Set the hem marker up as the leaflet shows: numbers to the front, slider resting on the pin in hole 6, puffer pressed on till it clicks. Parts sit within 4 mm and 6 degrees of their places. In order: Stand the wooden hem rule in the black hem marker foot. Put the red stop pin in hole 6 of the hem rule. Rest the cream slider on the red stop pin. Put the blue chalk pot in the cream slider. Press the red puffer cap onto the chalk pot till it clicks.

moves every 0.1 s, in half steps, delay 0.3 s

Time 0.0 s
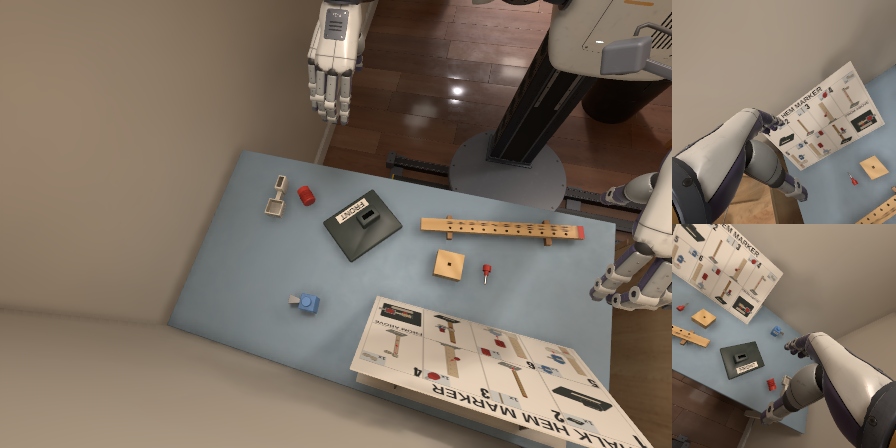C570 R492617360500600500473500404096t515488623i521606624m504606625r487607622l472604602e495624444 L567597281500600500527500596096t515512623i521394624m504394625r487393622l472396602e649582318

hold
R500494500 L500496500
R500482500e500482500 L500482500e500482500
R500464500e500464500 L500466500e500464500
R500450500e500452500 L500448500e499452502
R502444501e499448497 L502444501e498450503
R500448500e499450497 L500448500e498452503
R500456500e500456500 L500456500e500454500
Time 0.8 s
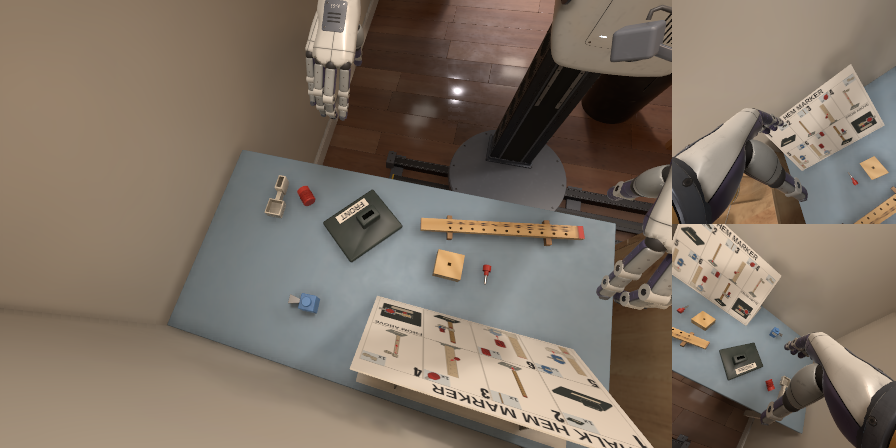C570 R492612360500600500472500404096t515488623i521606624m504606625r487607622l472604602e495620444 L567592281500600500527500596096t515512623i521394624m504394625r487393622l472396602e649579318

R500458500e500456500 L498456499e500456500
R500458500e500456500 L500456500e500456500
R500460500e500458500 L500460500e500458500
R500472500e502468504 L500472500e503466495
R500486500 L500486500
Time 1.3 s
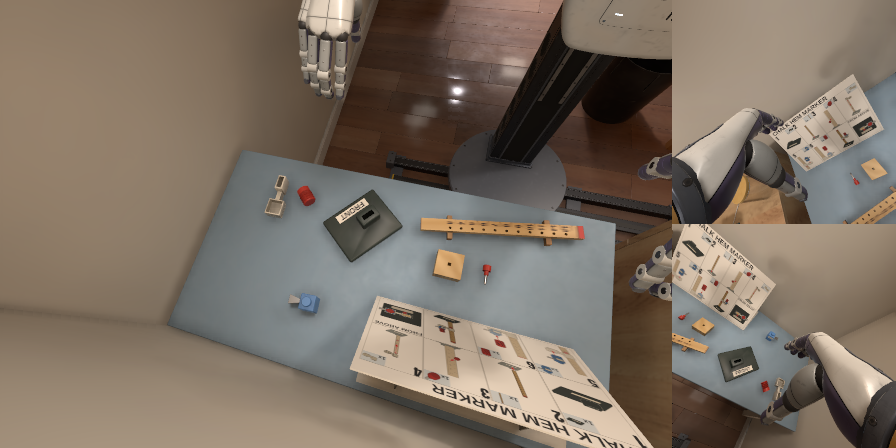C570 R492600360500600500472500404096t515488623i521606624m504606625r487607622l472604602e495608444 L567580280500600500527500596096t515512623i521394624m504394625r487393622l472396602e649567318

hold
hold
hold
hold
hold
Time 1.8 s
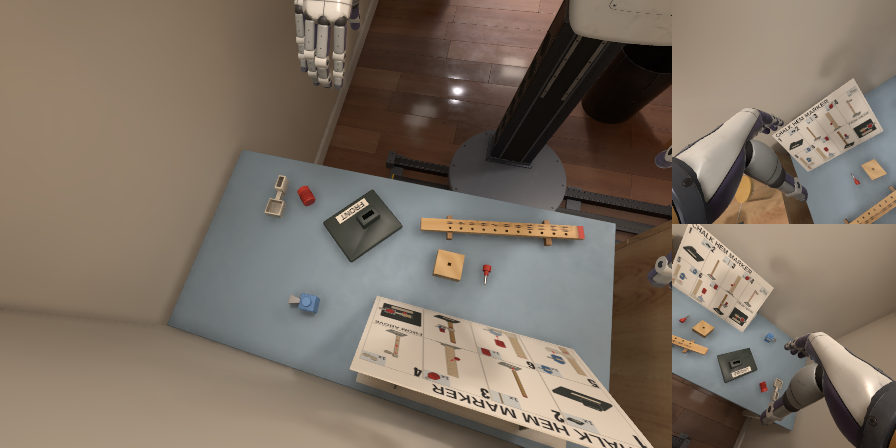C570 R492595360500600500473500404096t515488623i521606624m504606625r487607622l472604602e496602444 L567575281500600500527500596096t515512623i521394624m504394625r487393622l472396602e649561318

B500495506
B500484518
B500470535
B499457550
B497447562
B495441569
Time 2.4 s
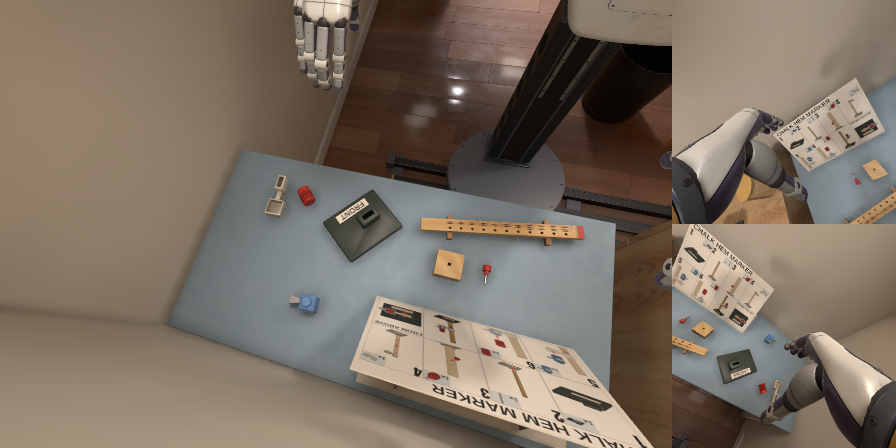C570 R492595357500600500475500403096t515488623i521606624m504606625r487607622l472604602e492602442 L569575280500600500525500597096t515512623i521394624m504394625r487393622l472396602e649561319

B492442571
B489445569
B488451562
B488461551
B490473537
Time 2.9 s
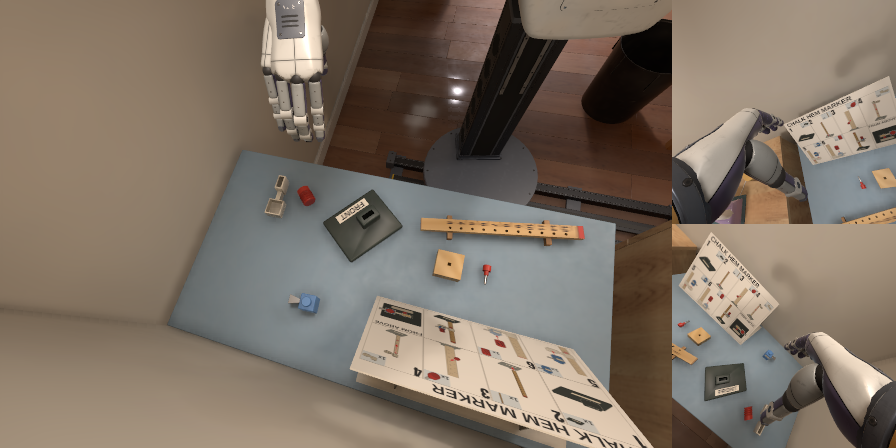C570 R482595335500600501497501400096t515488623i521606624m504606625r487607622l472604602e465601418 L574575276500600500503500600096t515512623i521394624m504394625r487393622l472396602e645561332

B495486520
hold
hold
hold
hold
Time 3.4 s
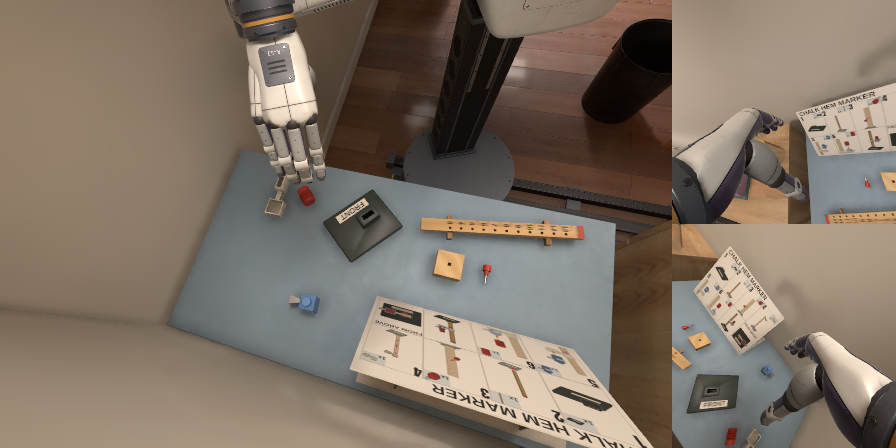C570 R481595321500600500513500401096t515488623i521606624m504606625r487607622l472604602e451601399 L581575279500600500487500599096t515512623i521394624m504394625r487393622l472396602e642561345

hold
hold
hold
hold
hold
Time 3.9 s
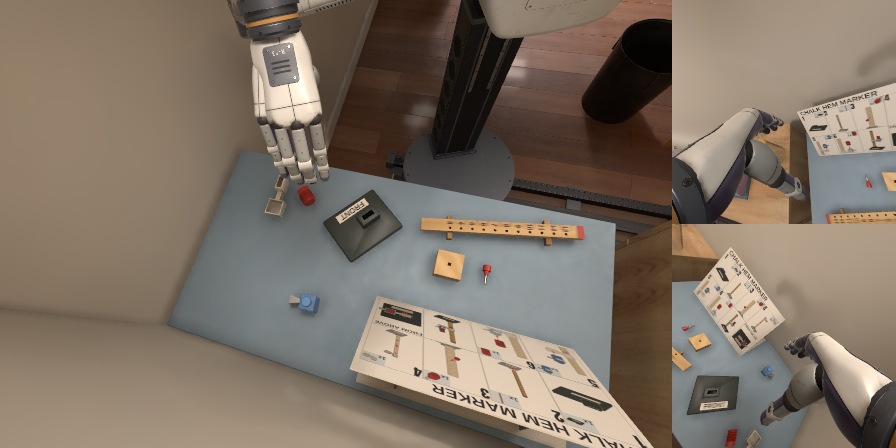C570 R482595321500600500513500401096t515488623i521606624m504606625r487607622l472604602e451602400 L582575278500600500487500599096t515512623i521394624m504394625r487393622l472396602e642561345

hold
hold
hold
Ri501500500r500492501l500499501
Ri502500500m501500500r500462496l502480507
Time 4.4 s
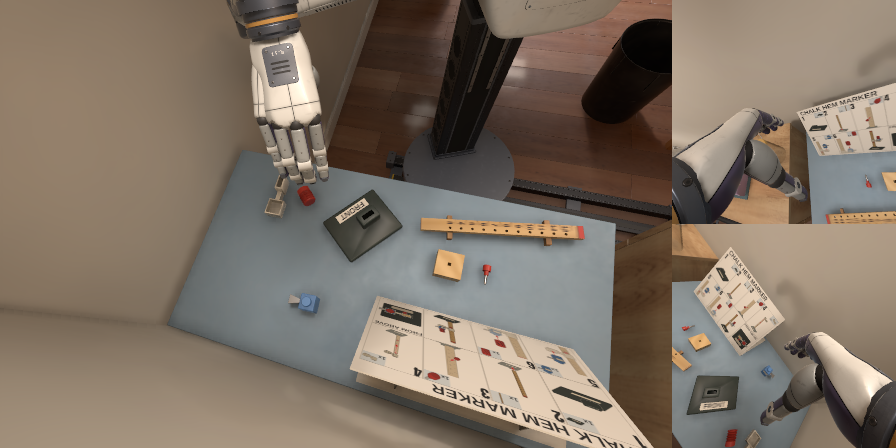C570 R482595321500600500513500401096t515488623i521606624m504606625r487607622l472604602e451602399 L582575278500600500487500599096t515512623i521394624m504394625r487393622l472396602e642561345

Rm502500500r502437471l505448499
Ri502500500m502500500r502445450l507437472
Rr502471451l505457452
Rr501494471
Rl500500481
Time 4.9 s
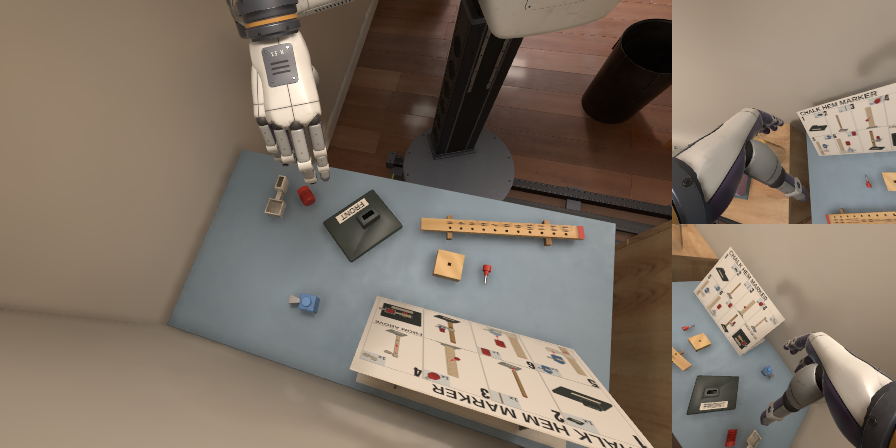C570 R482595321500600500513500401096t515488623i523605624m505606625r488554607l475568608e451602399 L582575278500600500487500599096t515512623i521394624m504394625r487393622l472396602e642561345

Rr501501497
R507510500499500497500t500511501i500485501m500488500l501500498 L507508504500504500500
R519530495499500494500t500512501r500501499 L518520513500510500500e546504498
R535552493496502491500t500513501i500487500m500488500 L531536522500516500500e575512497
R546566491495502490500t500512500i500490500m500488500 L540546530500522500500e586524497
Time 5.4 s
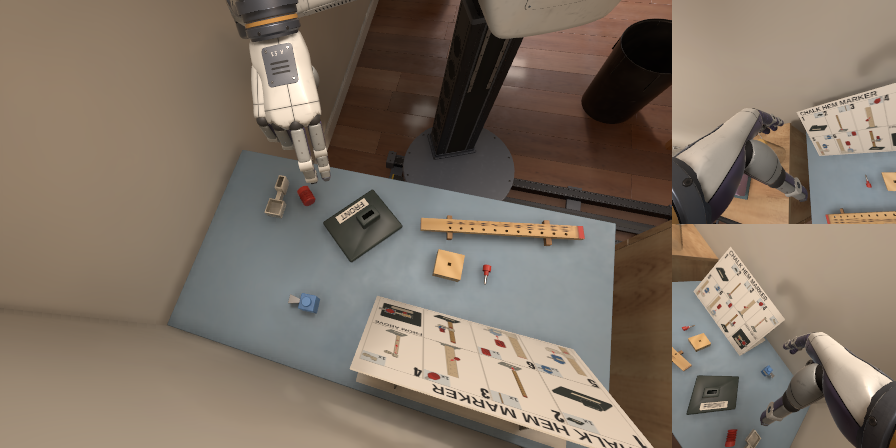C570 R482595321500600500513500401096t515488623i524605624m506606625r490540567l478539561e451602399 L582575278500600500487500599096t515512623i521394624m504394625r487393622l472396602e642561345

R556580490494502487500t500513500i500488500m500488500 L548558537502526501500e595540498
R560590487493502484500t500512500m500488500 L554566543502530501500e602554502
R565598486493502481500t500504500i500496500m500495500 L554570545502532501500e605560509
R568600485494502480500t500504500i500498500m500495500 L554570545500534500500e596570512
R569598487495504481500t500499500m500499500 L552562542500530500500e584568517
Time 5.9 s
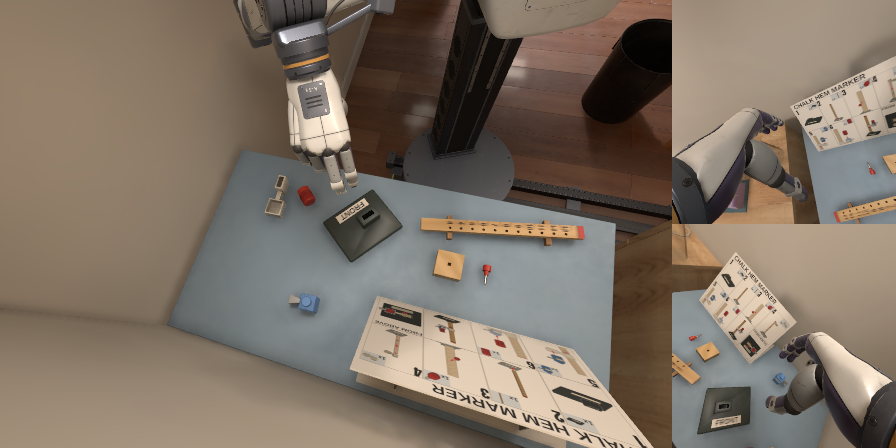C570 R492610319509600497512496401059t515509624i524582626m506585625r490540566l479539560e452610403 L591586285500600500504500600096t515512623i521394624m504394625r487393622l472396602e660566345

R571598485494504482500t500509499i499494499m500495499r500500499l500500499 L546556536503526499500e570558520
R573596484494504482500t500502500i500499500m500499500r500499500 L538546530503522499500e556542520
R575592485496504483500t500511499i500495500m500494499r500500499l500500499 L529538522500518500500e541528518
R579588490498504487500t500498500i500503500m500501500r500500501 L518524513500512500500
R586582497501506491500i500502500e503508464 L509512505
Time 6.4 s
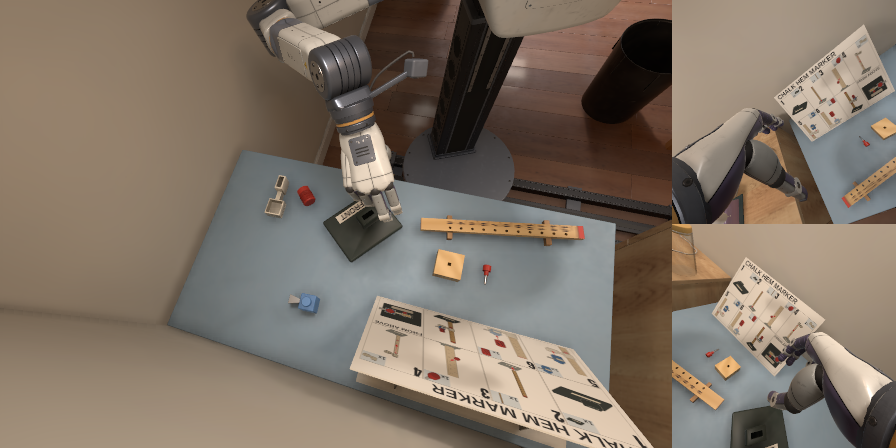C570 R510635315524597491508489401046t515516624i523576625m506578625r490540566l479539560e455619409 L604601296500600500529500596096t515512623i521394624m504394625r487393622l472396602e682581348

R589580504503508495500e513528452
R590572506504510498500e532566449 L500500500
R592570510507510500500e556600452
R601566515509510501500
R602566518510510504500
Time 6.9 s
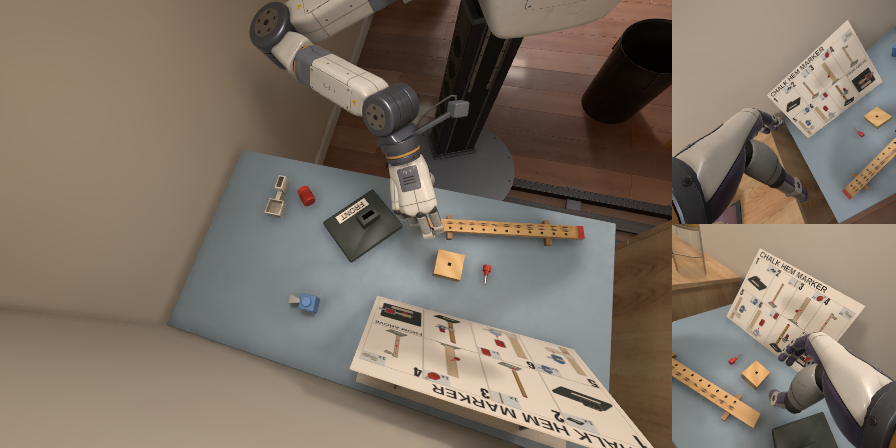C570 R531656314532594491502490401047t515516624i523578625m506579625r490540566l479539559e456622403 L607606298500600500536500593096t515512623i521394624m504394625r487393622l472396602e688585351

R599568519509508505500
R588568517509508505500
R576564514507508504500
R557558510505506503500
R538552507
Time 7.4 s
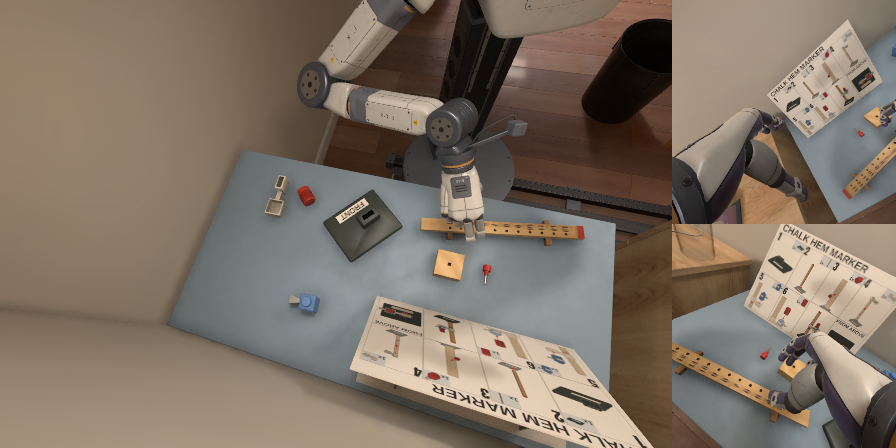C570 R555673318529596495494497400048t515515624i524578625m506579625r490540566l479539559e475649393 L607606298500600500536500593096t515512623i521394624m504394625r487393622l472396602e689585351

R521540504
hold
R500506500
hold
hold
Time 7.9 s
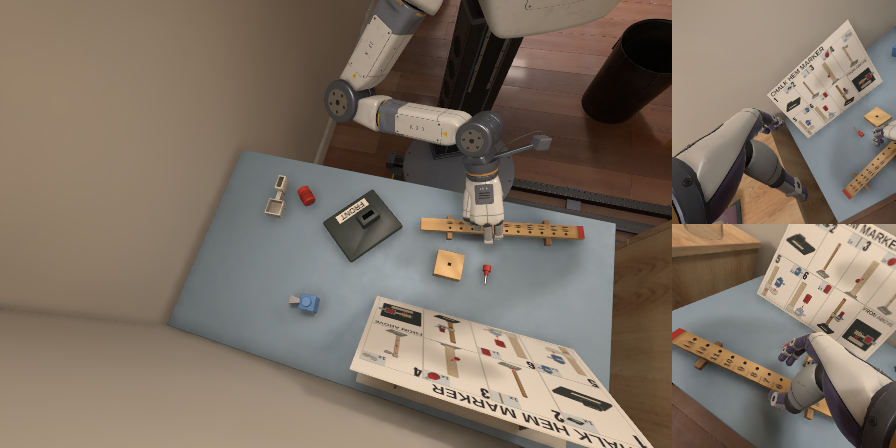C570 R567686320527596497491500400048t515515624i524578625m506579625r490540566l479539559e489660392 L607606298500600500536500593096t515512623i521394624m504394625r487393622l472396602e689585351

hold
R502514501
R502530501503502499500
R504536500
R504530500t500505500i500495500m500496500
R504526500
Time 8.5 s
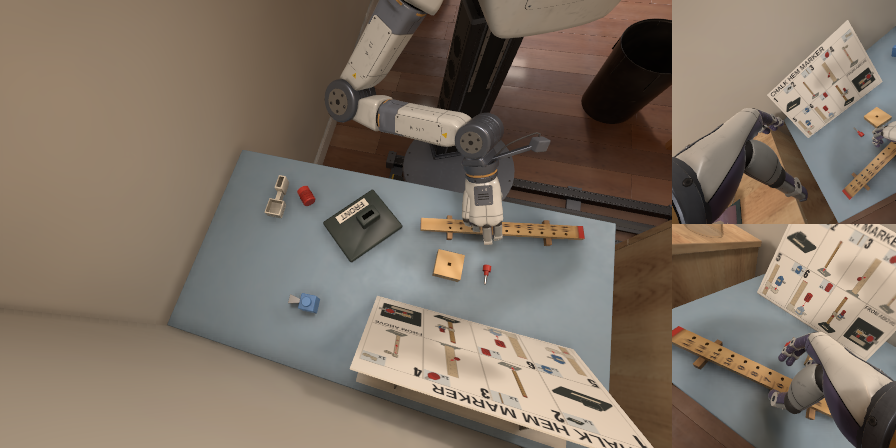C570 R566688320527596497491500400048t515515624i524578625m506579625r490540566l479539559e489661393 L607606298500600500536500593096t515512623i521394624m504394625r487393622l472396602e689585351

R502520501i500495500m500496500
R500512500t500504500i500495500m500496500
Ri500495500m500496500
Rt500503500i500495500m500496500
Rt500503500i500495500m500496500
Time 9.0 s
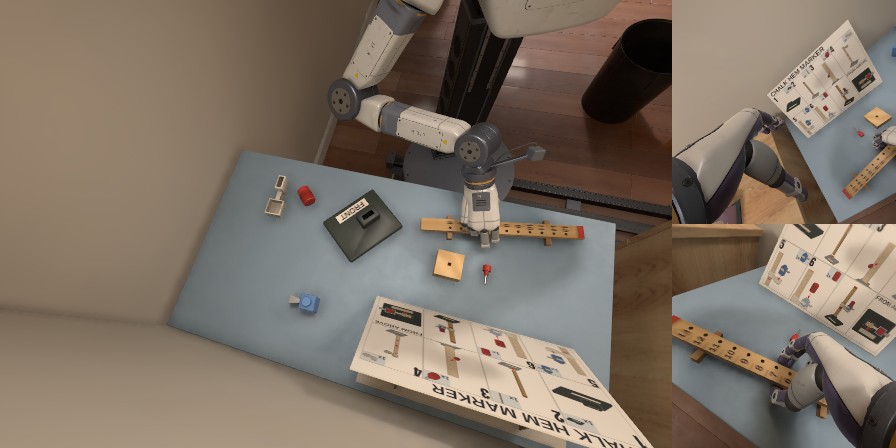C570 R567694320527596498490501401039t515520624i523573625m506575625r490540566l479539559e490662395 L607606298500600500536500593096t515512623i521394624m504394625r487393622l472396602e689585351

Rt500503500i500495500m500496500
Rt500503500i500495500m500496500
Rt500499500i500500499m500496500
Ri500501499m500496500
Rm500496500
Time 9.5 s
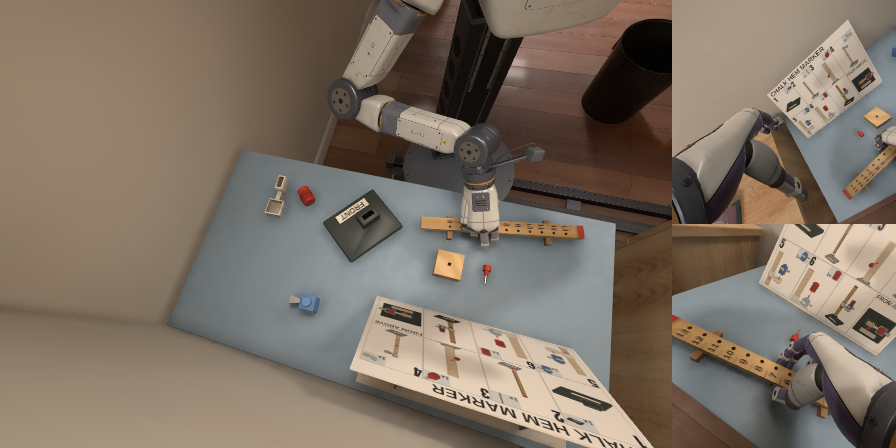C570 R567695320527596498490501401029t515523624i524566626m506568625r490540566l479539559e490662396 L607606298500600500536500593096t515512623i521394624m504394625r487393622l472396602e689585351

Rt500505499i500498500m500499500r500500499
Rt501514497i499493499m500497498r500500497l500500498
R498490499498500499500t502522495i499490498m500493497e491496495
R494474499498502496500t502522494i499490497m500491496r500500497l501500497
R482454498498502492500i499489497m500490496r500500497
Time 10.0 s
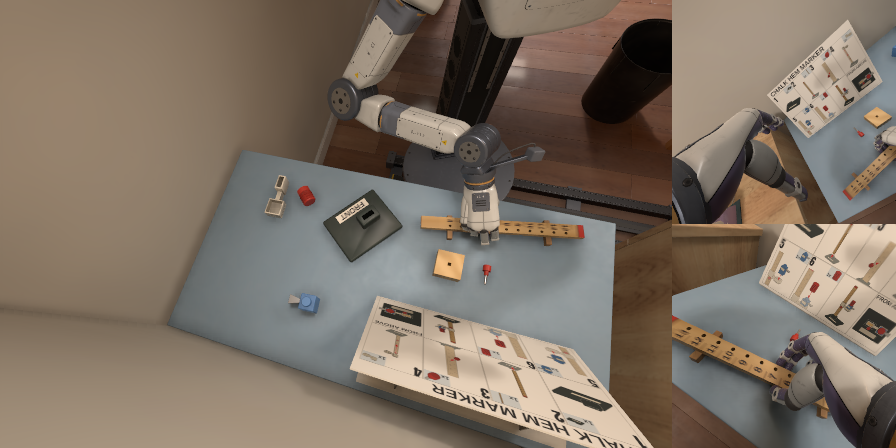C570 R567695320528596498490501401028t515523624i524566625m506565625r490540566l479539559e490662396 L607606298500600500536500593096t515512623i521394624m504394625r487393622l472396602e689585351

R467440501495504485500r500500497l501501498
R451434500492508479500r500500497l501501498
R436430500490510470500i498489497r500500497l500500498
R426428499489510465500l500500498
R421432498489512465500r500501497l500500498
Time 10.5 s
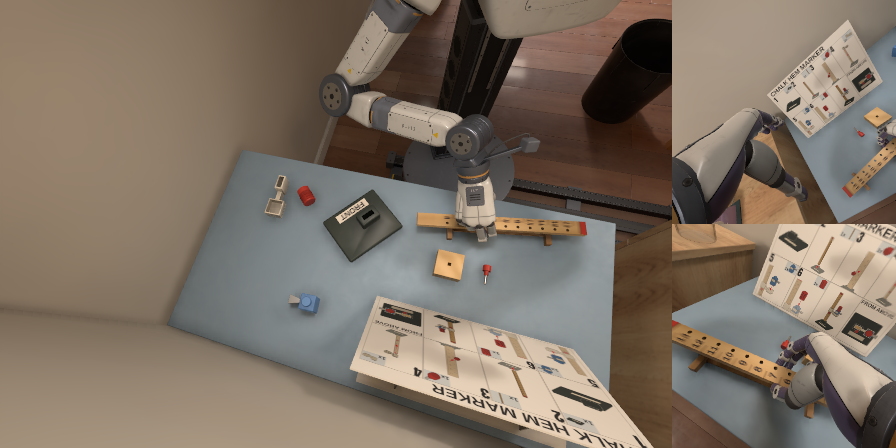C570 R563685320534594494488499401025t515525624i524565625m506565625r490540561l479540555e485659396 L607606298500600500536500593096t515512623i521394624m504394625r487393622l472396602e688585351

R421434498487512464500
R425438500486514466500
R427444500484514464500r499501499l500501499
R430448499484516464500
R430452499483518466500e501474583
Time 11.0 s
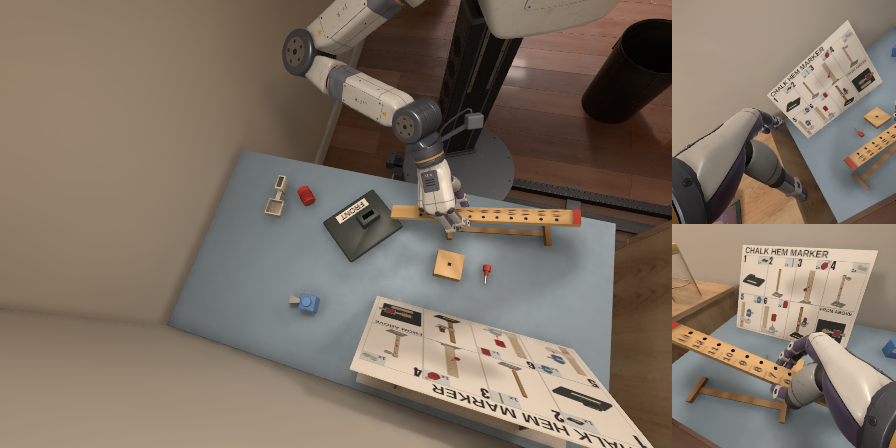C570 R545668319559579481477494403025t515526624i524565625m506565625r490541558l479540552e467643410 L607606298500600500536500593096t515512623i521394624m504394625r487393622l472396602e689586351

R434456499482520468500r500501499l500501499e513488578
R436460500481522470500
R440464503481522470500
R443468505481522470500
R448474508480520471500
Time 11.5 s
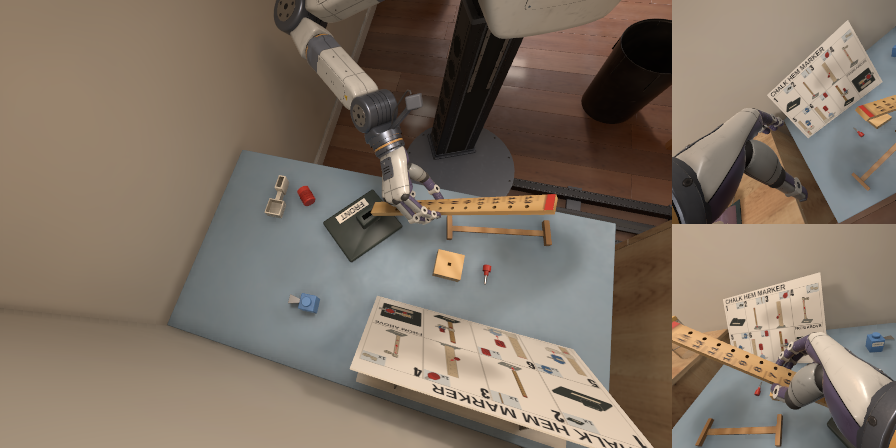C570 R529654318574555462461490409025t515525624i524565625m506565625r490542557l478541551e463632430 L607606298500600500536500593096t515512623i521394624m504394625r487393622l472396602e689585351

R450478512480520471500
R451480514480520471500
R453484518480520469500
R455488519480520469500
R459492521481520470500
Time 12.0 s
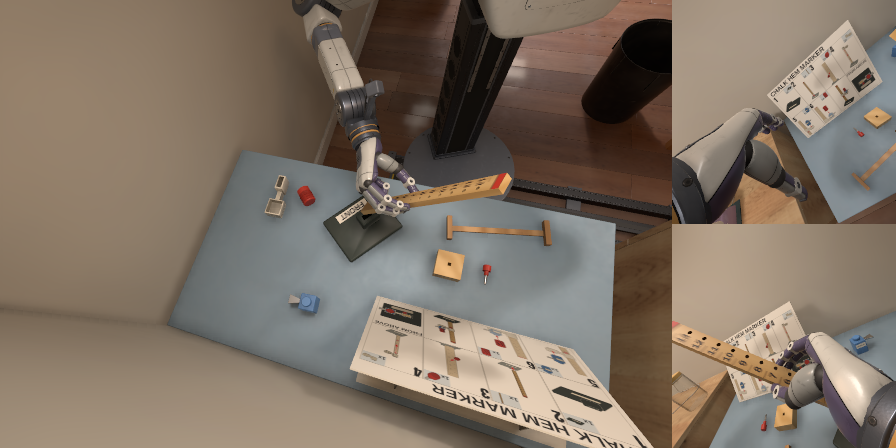C570 R515646319576528441442488419025t515526624i524565625m506565625r490542556l478542551e472636446 L607606298500600500536500593096t515512623i521394624m504394625r487393622l472396602e689585351

R459496524480518471500
R464500525482516472500
R467502522483514475500
R471506520484514476500
R475508517487512480500
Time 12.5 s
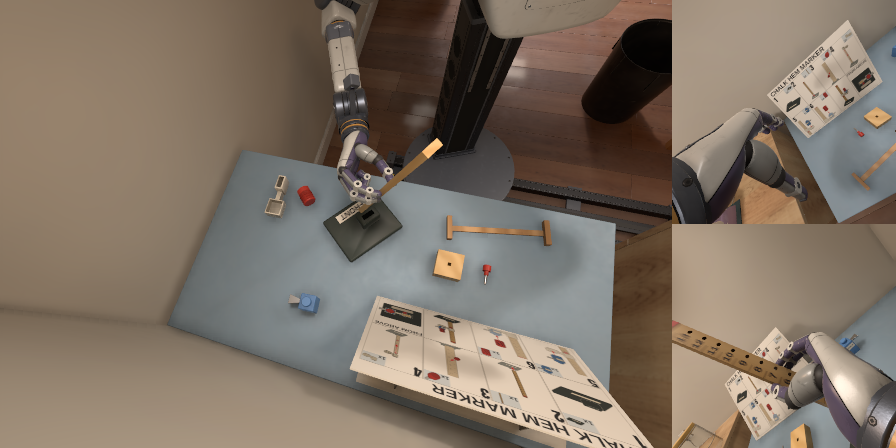C570 R504642324568498427427492432025t515526624i524565625m506565625r490542556l478542551e484641456 L607606298500600500536500593096t515512623i521394624m504394625r487393622l472396602e689585351

R479514515489510484500
R481518512490510486500
R486524508491508488500
R492526505
R496522502498502496500
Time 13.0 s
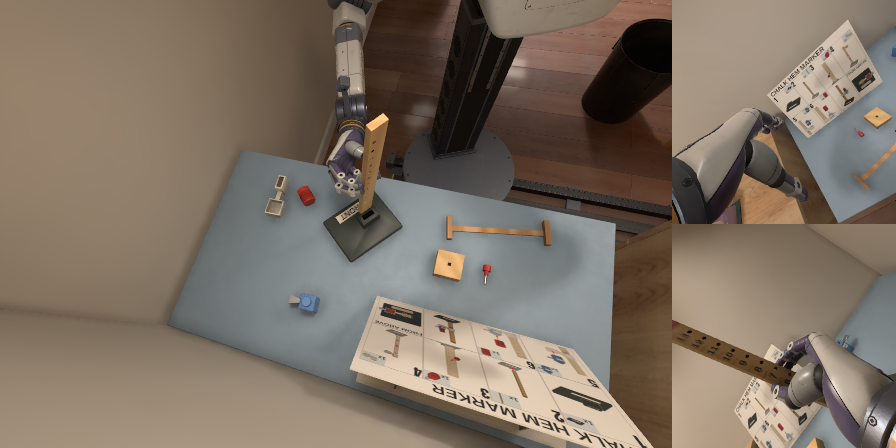C570 R497644329558478422420498441025t515526624i524565625m506565625r490542556l478542551e491644460 L607606298500600500536500593096t515512623i521394624m504394625r487393622l472396602e689585351

hold
hold
hold
hold
hold
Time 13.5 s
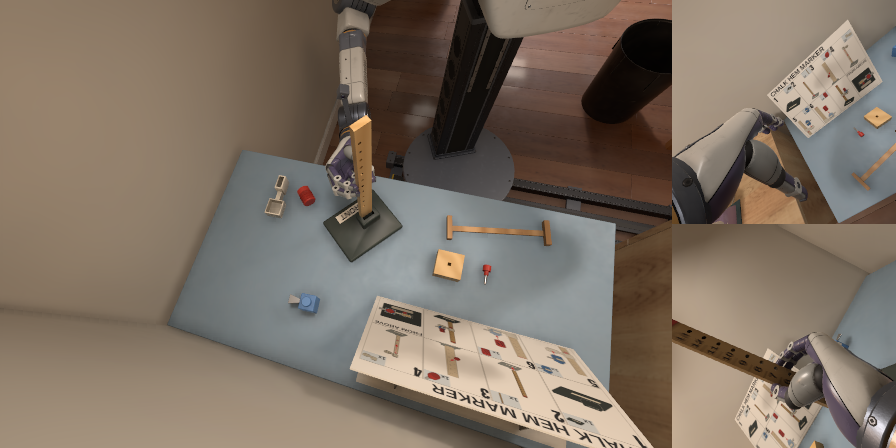C570 R495648329554472421418500443025t515526624i524565625m506565625r490542556l478542551e493646460 L607606298500600500536500593096t515512623i521394624m504394625r487393622l472396602e689585351

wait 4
R502502501498500499500
R502504501498502496500
R502504501496502495500
Rt503520495r500501499
hold
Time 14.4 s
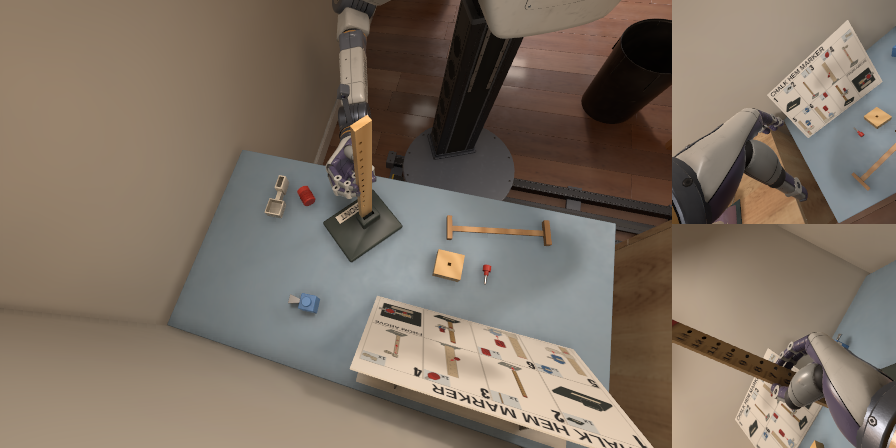C570 R496648330554471421418500443025t515526624i524565625m506565625r490542556l478542551e493646460 L607606298500600500536500593096t515512623i521394624m504394625r487393622l472396602e689585351

hold
hold
hold
hold
R499502497
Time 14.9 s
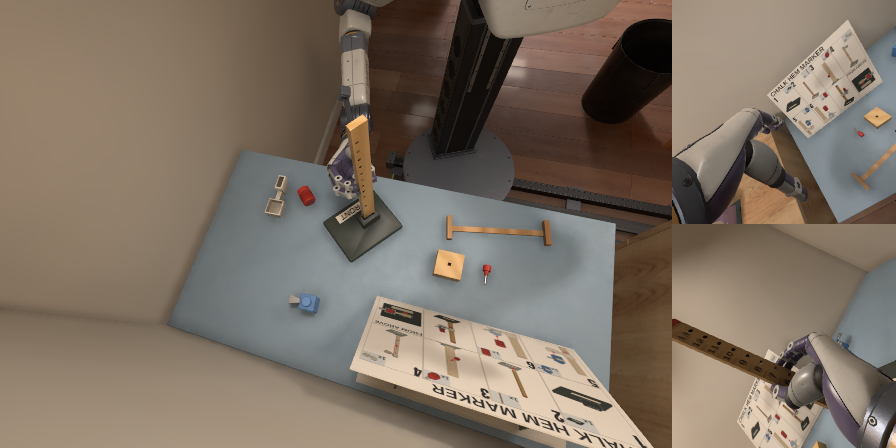C570 R496649330553469421417501444025t516525624i524565625m506565625r490543556l478542551e494647459 L607606298500600500536500593096t515512623i521394624m504394625r487393622l472396602e689585351

R499504497
R499506497
R498508499
R500510500498500499500
R500512500
R500510500
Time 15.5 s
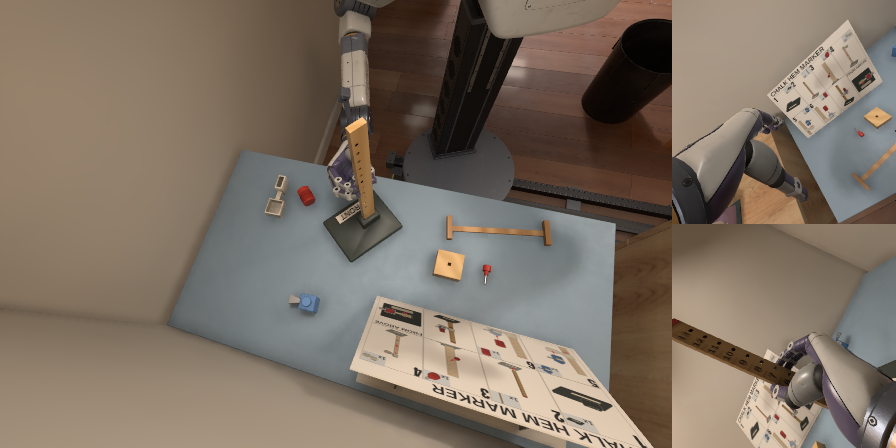C570 R495650329553469421417501444025t516525624i524565625m506565625r490543556l478542551e494648459 L607606298500600500536500593096t515512623i521394624m504394625r487393622l472396602e689585351

R500506500
hold
hold
R500514500
R500528500
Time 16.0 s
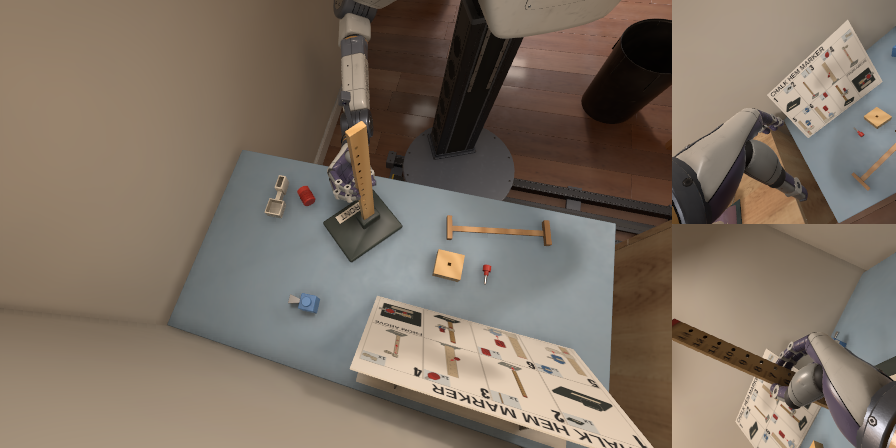C570 R495652329553468421417501444025t516525624i524565625m506565625r490543556l478542551e494648458 L607606298500600500536500593096t515512623i521394624m504394625r487393622l472396602e689585351

R499534502
R499530502
R500524500
R500518500t502515496i499491497m499493498
Rt501505499i500497499m500498499
R499506502t500499500i500501500m500501500
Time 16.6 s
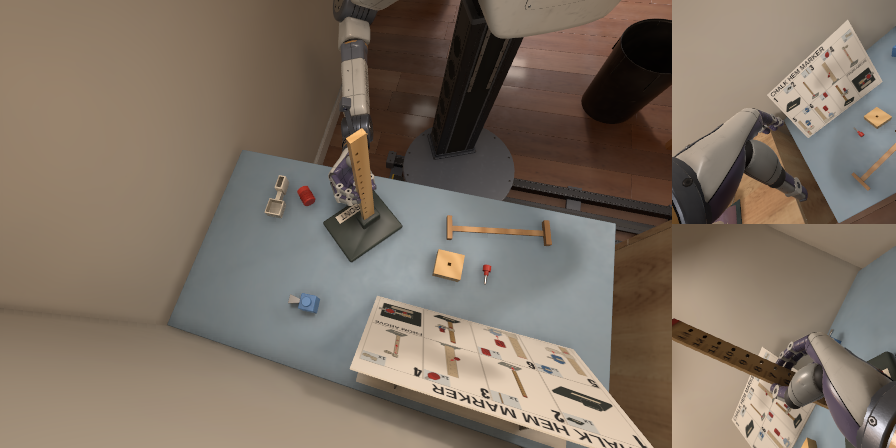C570 R495658329553468421417501444025t516525624i524565625m506565625r490543556l478542551e493649457 L607606298500600500536500593096t515512623i521394624m504394625r487393622l472396602e689585351

Rt500497500i500503500m500503500
Rt500495500i500505500m500505500
R500500500t499490500i500513500m500511500r500498504l500499504
Rt499493500i500510500r500499503l500499503
Rt500497500m500506500r500498507l501498506
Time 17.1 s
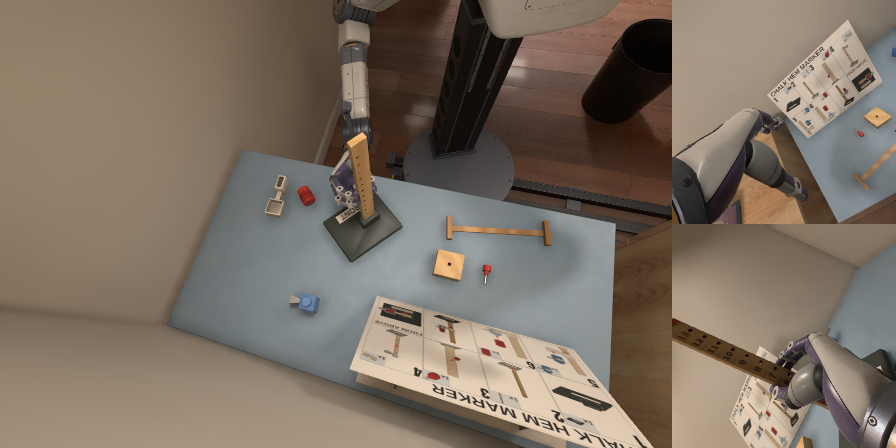C570 R495660330553468421417501444029t516523624i524567625m506567625r490543556l478542551e493649456 L607606298500600500536500593096t515512623i521394624m504394625r487393622l472396602e689585351

Ri500501500r500499504l500500503
Rt500501500l500500503
Rr500500502l500500502
Rr500500502
Rr500500502
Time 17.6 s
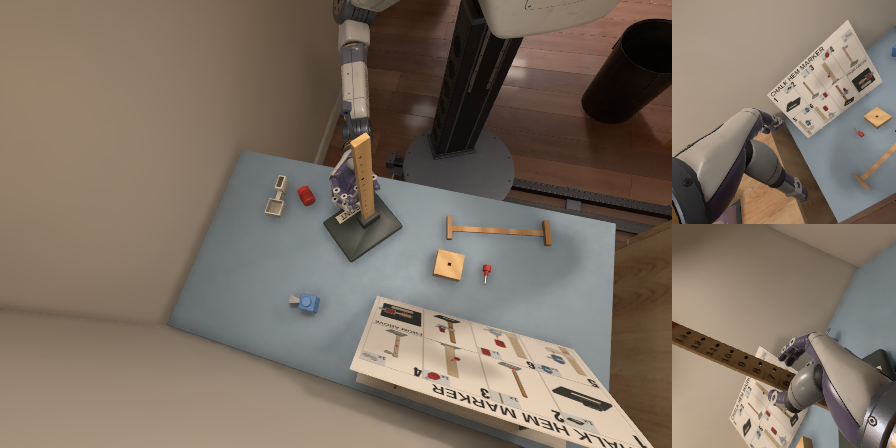C570 R495660330553468421417501444046t515516624i524578625m506577625r490541562l478540556e493649456 L607606298500600500536500593096t515512623i521394624m504394625r487393622l472396602e689585351

Rr500500502l500500501
R499500502r500500502
R494502510
R488502519
R484504526l501499501
R483504527500502500500
